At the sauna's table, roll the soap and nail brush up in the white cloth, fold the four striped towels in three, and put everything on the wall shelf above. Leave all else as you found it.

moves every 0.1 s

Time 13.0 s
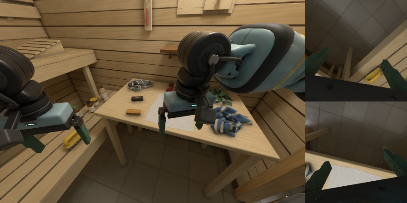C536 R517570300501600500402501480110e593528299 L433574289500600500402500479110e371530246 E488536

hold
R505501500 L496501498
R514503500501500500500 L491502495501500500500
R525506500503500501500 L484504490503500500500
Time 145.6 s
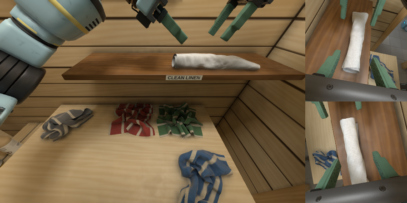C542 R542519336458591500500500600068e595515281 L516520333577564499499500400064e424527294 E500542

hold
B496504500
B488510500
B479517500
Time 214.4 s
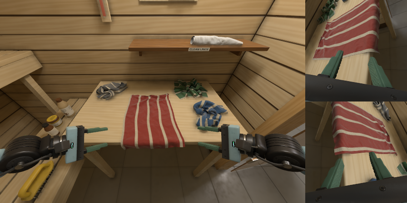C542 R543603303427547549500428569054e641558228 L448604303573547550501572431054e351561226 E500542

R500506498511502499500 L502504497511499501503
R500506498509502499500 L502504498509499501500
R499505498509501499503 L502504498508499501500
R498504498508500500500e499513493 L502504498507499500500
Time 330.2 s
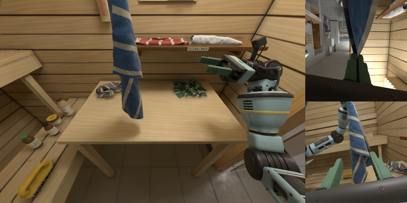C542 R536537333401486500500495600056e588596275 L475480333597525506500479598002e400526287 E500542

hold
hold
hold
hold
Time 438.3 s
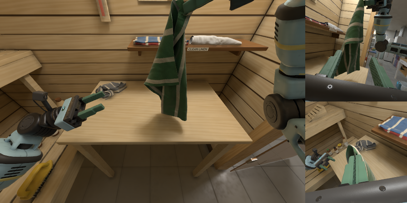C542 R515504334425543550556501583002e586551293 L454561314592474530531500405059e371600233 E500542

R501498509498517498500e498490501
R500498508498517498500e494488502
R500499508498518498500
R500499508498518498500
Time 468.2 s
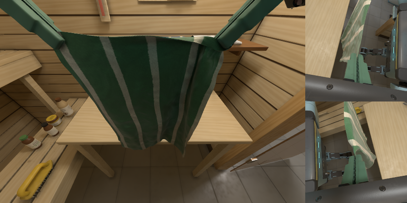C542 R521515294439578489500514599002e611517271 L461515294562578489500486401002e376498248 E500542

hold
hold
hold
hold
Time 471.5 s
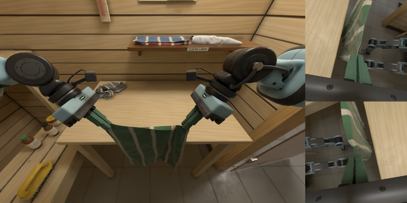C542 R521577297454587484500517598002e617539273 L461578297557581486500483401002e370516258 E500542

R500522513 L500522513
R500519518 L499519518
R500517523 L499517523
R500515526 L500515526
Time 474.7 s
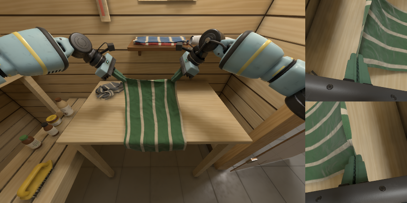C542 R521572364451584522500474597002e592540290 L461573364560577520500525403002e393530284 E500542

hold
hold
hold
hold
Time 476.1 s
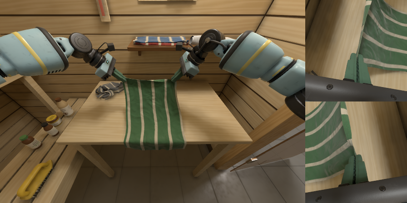C542 R521572364451584522500474597002e592540290 L461573364560577520500525403002e393530284 E500542

R503510502502500501500 L502509502502500500500
R504516502503500501500 L504514502502500500500
R505519502504500501500 L505517503503500500500
R506521502504500502500 L505519502503500500500
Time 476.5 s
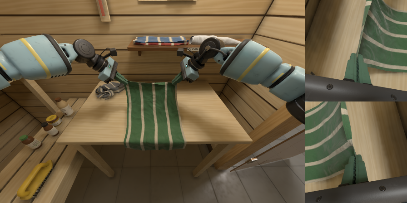C542 R523579365450583525500471596002e595544289 L462578365560577523500528404002e393532285 E500542

R506521502504500502500 L505519501503500500500
R505520500505500501500e512509494 L504517500504499500500
R505520498507500500500e514507493 L504518497506500500500
R505520494508500500500 L504518493507500500500
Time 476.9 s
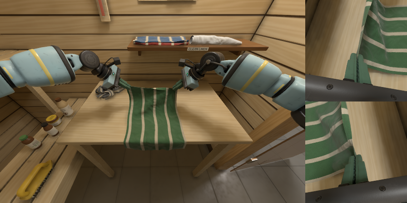C542 R525587365449580532500463593002e600548286 L465586365560575527500534406002e391535284 E500542

R505520490508500500500 L504518490507500500500
R504515488508500500500 L503513489507500500500
R503512487508500500500 L501511487507500500500
R501508485508500500500 L501508484508500500500
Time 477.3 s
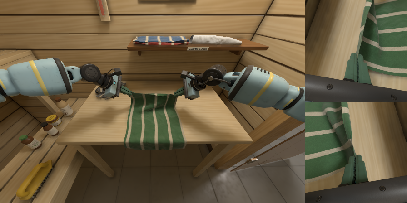C542 R527594360448575541500453588002e608551281 L466592360560572535500544410002e386535281 E500542

R501506483508500500500 L501507481508500501500
R502506481509501499500 L500505479508500501500
R501506480509501499500 L500505479508500500500
R500505481508500500500 L500506480508499500500e493487491
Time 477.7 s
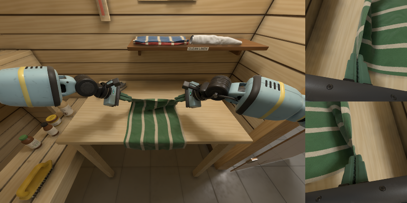C542 R527597352449570550501442581002e615553275 L466594351560567544500555416002e382530277 E500542

R501506483508500500500 L500507481507500500500e492495492
R501508484507500500500 L500508481506500500500e490506493
R500510484506500500500 L500510482506500500500e483523491
R500509484507500500500 L500510483507500500500e482532491
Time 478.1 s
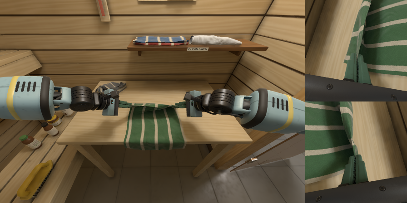C542 R527600344448564557500434575002e619557271 L467598343560562550500562422002e377533273 E500542

R501511484507500500500e505507492 L499512484506500500500e483533489
R501511485507500500500e507514489 L499512484507500500500
R501512485507500500500 L499514484507500500500
R500511488506500500500 L500512487506500500500
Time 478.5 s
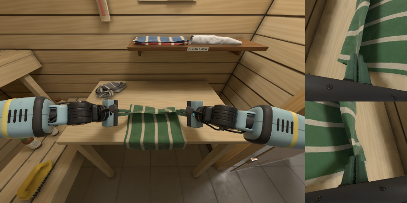C542 R527605337448558563501426568002e623563266 L467603336560557556500570428002e370547268 E500542

R501508491504500499500 L500509491504500500500
R501505495502500499500 L499505495
hold
hold
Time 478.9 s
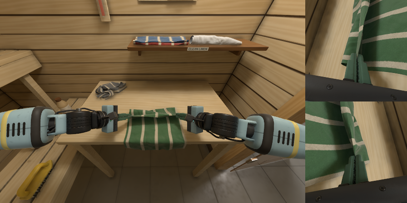C542 R527607335448555565500424565002e623566264 L467606333560555558500572431002e369552267 E500542

hold
R500500500
hold
hold
hold
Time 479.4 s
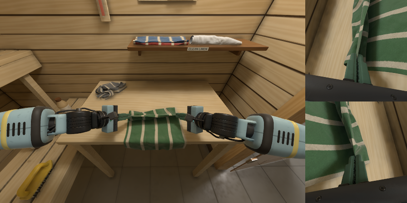C542 R527607335448556565500424565002e623566264 L467606333560555557500572431002e369552267 E500542

R501496502499500500500 L500495502
R501490505497500501500 L500489505498500500500
R500484508495500501500 L500484509496500501500e504481505
R500481511494499501500 L501481511495500501500e507477507
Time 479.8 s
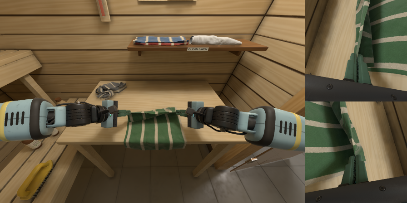C542 R527603338448558562501427569002e623563266 L467601336560558555500569428002e370548268 E500542

R501480512493499501500 L501479513495500500500e509472508
R501481513493499501500 L500480514495500500500
R500483514493499501500 L500482515496500500500
R499484515493499501500 L500484516495500500500
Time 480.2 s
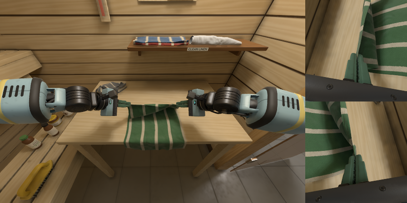C542 R527595344446564555501435576002e621555269 L467593342560562551500564423002e374535271 E500542

R500486516493499500500 L500486518494500500500
R500487517493499500500 L500487519494500501500
R500488518492500501500e487488513 L500488520493500501500
R500489519492500500500 L500488521492500500500
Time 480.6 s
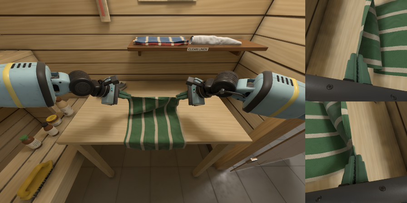C542 R527590351445569547500444583002e616550274 L467588351559567545499556417002e379530275 E500542

R500491520492500500500 L500491522492500499500
R500494520492500500500 L501494522492500499500
R500499521494500500500 L501499522494500500500
R500504522497500500500 L500504522496500500500
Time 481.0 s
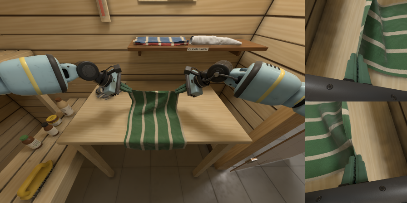C542 R527588360446574540500453588002e609548280 L467586361560571538499547412002e385533280 E500542

R500512522498500500500 L500511522
R500516521 L500517521499499500500
R500520514 L499520514
R501520505500501500500 L499521505
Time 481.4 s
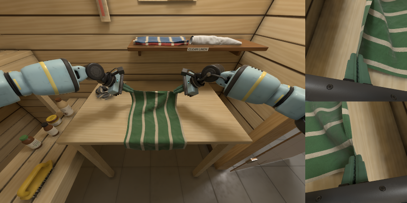C542 R527595368446574539500454589002e603552284 L467593368560571537500546411002e391539285 E500542

R500519495501501500500 L500521496501500500500
R500517488502500500500 L500521490502500500500
R500514483503500500500 L500517485503500500500
R501510480504500500500e516499489 L499513482504500500500
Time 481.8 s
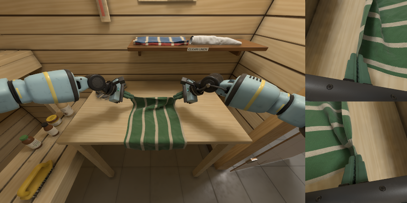C542 R527602362446573542500451587002e607555282 L467601363560570540500549413002e388542284 E500542

R500507477504500500500 L499509479504500500500
R500505476504500500500 L499508477504500500500
R500507476505500500500 L500508477505500501500
R501508478506500500500 L500508479505500501500e496483494
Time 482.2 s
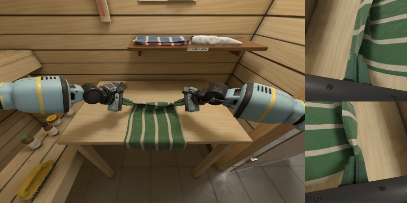C542 R527605352446570547500444583002e614555276 L467605353559567545500556417002e384537280 E500542

R501508481505500500500 L500508481505500500500e496490495
R500508483505500500500 L500509482505500500500e490502493
R500508483506500499500e504503494 L500509482505500500500e484518491
R500510481506500500500e510510488 L500510481506500500500
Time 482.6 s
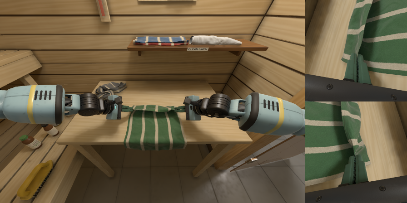C542 R527608344446566553500437578002e618557272 L467609345560563549499562421002e380537277 E500542

R500509482506500500500e509514488 L499509483506500500500
R501508485505500500500 L499506487505500500500
R501504491503500500500 L499503493504500500500
L499502497
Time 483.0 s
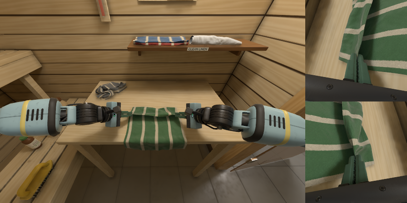C542 R527611338445562556500433574002e621562267 L467611340560560553500567425002e374548272 E500542

R500500500
L500501500
hold
hold
hold
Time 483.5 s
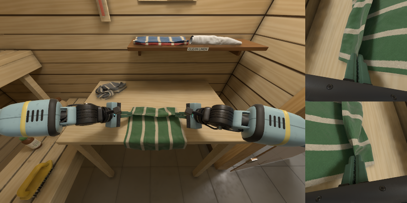C542 R527611338445562556500433575002e621562267 L467611340560560553500567426002e374549272 E500542

R500500498501500500500 L499500497
R500500497 L499500494
R500500495 L499500491500500499500
R501500494501500500500 L500500489499500499500
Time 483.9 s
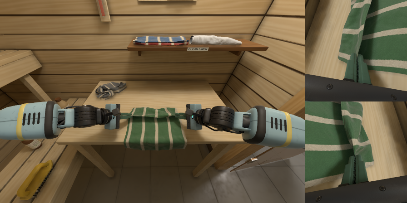C542 R527611337445562557500433574002e622562267 L467611337560560553500566425002e372550271 E500542

R501501493 L500500488
R501500493501500499500 L500500488
R500500495 L499500490500501499500
R500500497501500500500 L499500493
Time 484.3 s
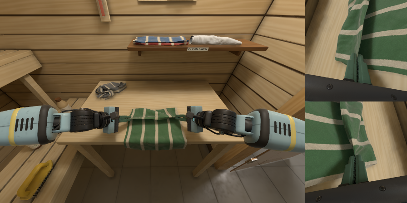C542 R527611334446561557500432573002e623563265 L467611333561559552500566425002e370551268 E500542

hold
R501500499 L500500499
hold
hold
hold
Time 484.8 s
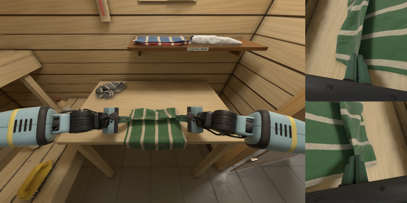C542 R527611334445561557500431573002e623564265 L467611332562559552500566425002e370551268 E500542

R500500500500500500520 L499500500500500500520
hold
R500500500 L500500500
hold
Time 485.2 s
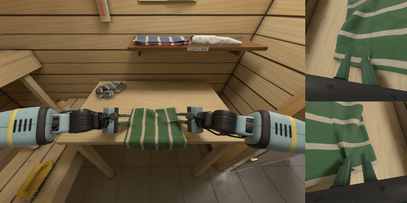C542 R527611334445561557500431573022e623564265 L467611332562559552500566425022e370551268 E500542

hold
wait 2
R502498498 L498498498
R504495496 L495495496
R507492494 L492492494
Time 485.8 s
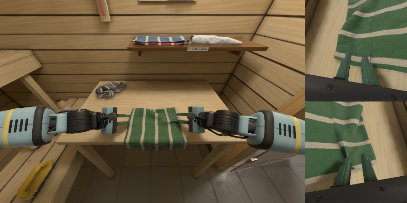C542 R528610333445561557500431573022e624563264 L465609331561559552500566425022e369551267 E500542

R509490492500500499503 L491490492500500500503
R510489491 L490489492500500500503
R509489491 L490490492
R507491492 L491492494
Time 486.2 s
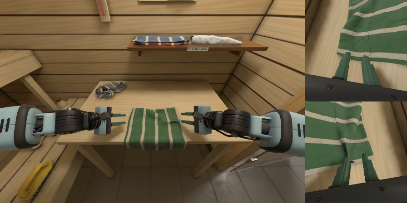C542 R532605329446561558499431573025e628560259 L461605328561559552500566425025e365547262 E500542

R505494495 L494494496
R503497498 L497497498
hold
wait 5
L500500501
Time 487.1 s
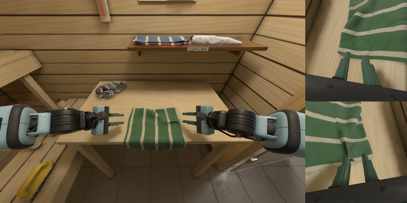C542 R533604328446561557499431573025e629559258 L460604327562559552500566425025e364546260 E500542

hold
hold
hold
R504498496502500501500 L497496493500502498500
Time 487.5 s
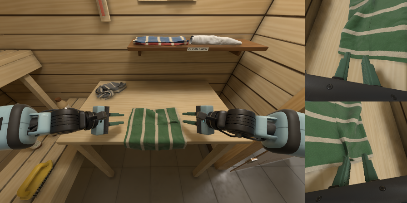C542 R534604328446561558500431573025e629559258 L460604327562559552500566425025e364546260 E500542

R508495492504499501503 L493492485501503496503
R511493487506499501500 L488487476503505495500
R513493486508499500505 L485486472503507494504
R510495489507499500500 L489489478502506494500
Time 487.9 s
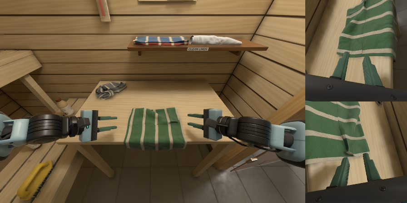C542 R538601323444556562499425567030e634559250 L455599318569553549499568427030e358543250 E500542

R506497493504500501500 L494493487502503496500
R503499496503500501500 L496497491501502498500
R503499496 L496497491501503498500
R503498495502499500500 L500496490501504497500
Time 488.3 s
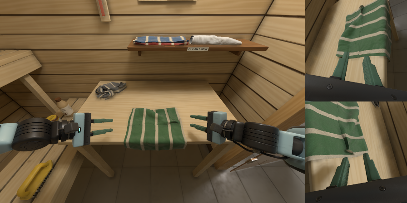C542 R540600321444552564500422563030e636559245 L453596312574548547500570429030e356539244 E500542

R503498495503499500500 L500497490501503497500
R503499493505500500503 L494497490501502497503e510462504
R503499490507500501500 L490496486502503496500e512456502
R501498488509499501500 L489496482503504496500
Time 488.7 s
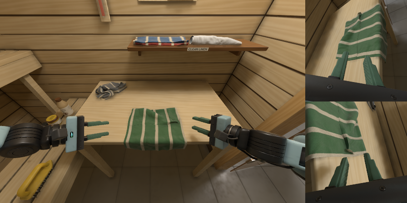C542 R541600317443546568500417556033e637559241 L450595307579542545500572431033e359525245 E500542

R499499490507499500500e502513487 L492499484501504497500
R498499493505499500500e500520487 L495499490501503498500
R501501495504500500500e499521486 L497500493501502499500
R500501495505500500500e499521486 L498500493500502499500
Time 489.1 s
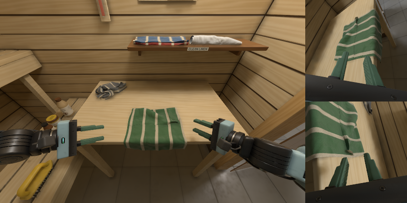C542 R541599314442540571500413549033e638566235 L448594302582539542500573432033e360520242 E500542

R498500495505500500500e497524486 L497499492500502499500
R500500496504500500500e496525484 L497500493501502499500
R501501495505500500504e495527480 L497499492501502498503
R502502492507500500500e492532474 L495499489501502497500
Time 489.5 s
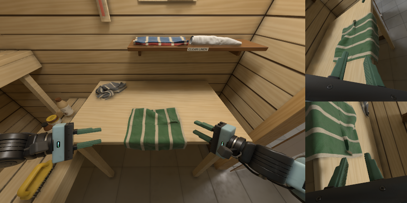C542 R540599312442534574499409542037e636577228 L446594299584536540500574433036e360518241 E500542

R501501491508500500500e489535471 L495499487502503497500
R501502490508500500503e487534468 L495499487502504497500
R501503488510500500500e481537461 L494498485502504497500
R501505485513500500503e476537454 L493498482502505496500
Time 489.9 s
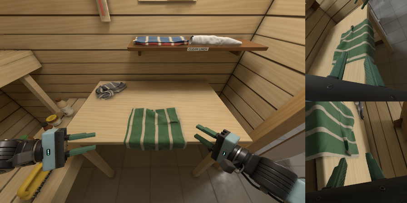C542 R541600307441523578500404528043e630592214 L444593292588531536500576435036e360516239 E500542

R501506483514500500500e475531453 L494498481503506495500
R500507484514500500500e476523458 L494499482503506495503
R500507487511500500500e482514468 L496499487502505496500
R500505491508500500500e488507479 L497499491501503497500
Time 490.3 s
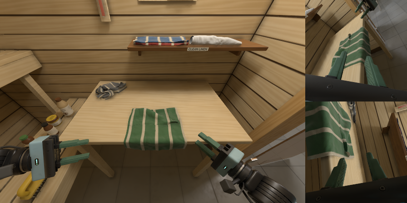C542 R541602301441508581500400510043e621602196 L442592286592524530500579438039e360516237 E500542

R500503495505500500500e494503490 L499500495
Re498501497
hold
hold
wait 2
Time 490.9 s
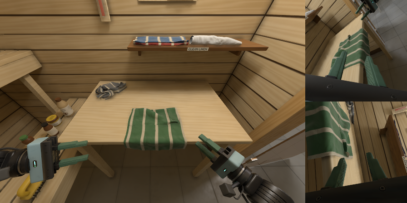C542 R541602300441505581500400507043e619602193 L441592285593523530500578438039e360516237 E500542

R499502498501500500503 L501502499503500501500
R499505495503500500504 L502505499507498501503
R498508491506500500500 L503508498511496501500
R496510489508500500503 L504510497513495501506
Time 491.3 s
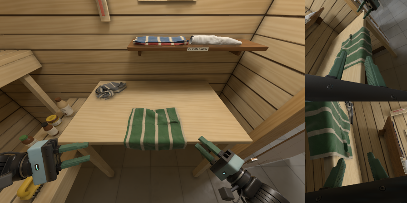C542 R541604298441501581500400502047e617603190 L442594284591521535501584446039e356522233 E500542

R496511490508501500500 L505512497514495501500
R497511490508501500500 L506512498515495501508
R496512490508500500500 L506513499515495502500
R496511491508500500504 L506513499515495502500
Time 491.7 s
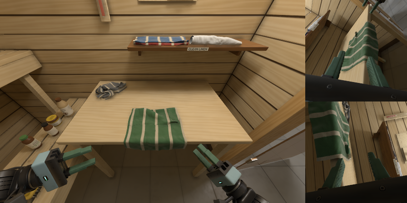C542 R539609293442491581500401490050e612606184 L445599284588514546503594466047e350540224 E500542

R497511493508500500500e496502498 L507513500514496502500
R497512493508500500500e499502501 L507513500514496502504
R497512494509501500500e499502504 L507514500514495501500
R497511495509501500505e499503505 L507515500515495501503
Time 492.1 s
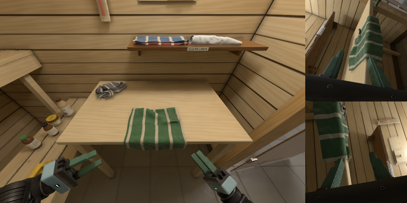C542 R538614290443481580500403477054e610607184 L448605283584505554503599487051e350559216 E500542

R497511496508500500500e499504507 L506514501515495501500
R497512497508500500500e498506508 L506514501514495501500
R497512498508501500500e497507509 L507514501514495501500
R497512499508501500500e496508511 L508515501514495501503
